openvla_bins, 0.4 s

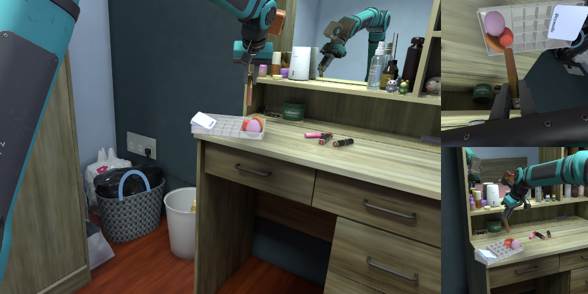R 93 -210 1020, 0 64 77, -100 -6 5, 15. Camera 296, 5 -95 -32

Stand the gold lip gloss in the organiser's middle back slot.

101 138 144 169 144 128 1
